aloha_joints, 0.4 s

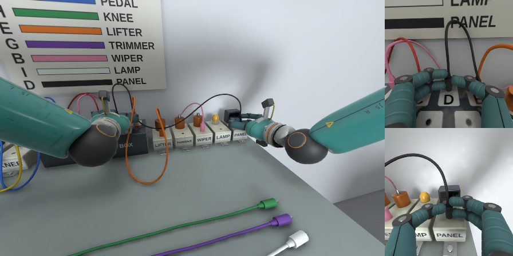R joints 76 52 -108 83 -42 -53 -123, 669 -228 868, 97 19 -12, 19 -98 -2, 6, tips 0 -13 129, 12 8 131, -12 12 131. L joints 86 35 -112 83 -8 -76 -141, 678 162 898, 98 15 -11, 14 -99 -7, 6, tips 0 12 129, 12 -10 130, -12 -12 131. Torso joints 477. Base. Head -7 25. Camera 198 -11 1063, 90 -11 -42, -12 -99 0
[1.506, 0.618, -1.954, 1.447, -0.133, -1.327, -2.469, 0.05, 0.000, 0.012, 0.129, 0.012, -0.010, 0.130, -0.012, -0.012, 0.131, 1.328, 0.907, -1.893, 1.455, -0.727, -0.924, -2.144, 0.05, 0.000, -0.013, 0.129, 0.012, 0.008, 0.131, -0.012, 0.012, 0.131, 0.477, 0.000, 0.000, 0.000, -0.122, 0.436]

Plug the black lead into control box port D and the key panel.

[1.534, 0.645, -1.947, 1.493, -0.115, -1.335, -2.491, 0.00, 0.000, -0.004, 0.118, 0.012, 0.003, 0.123, -0.012, 0.004, 0.122, 1.330, 0.911, -1.893, 1.461, -0.727, -0.925, -2.145, 0.00, 0.000, 0.004, 0.117, 0.012, -0.007, 0.121, -0.012, -0.004, 0.121, 0.476, 0.000, 0.000, 0.000, -0.120, 0.436]
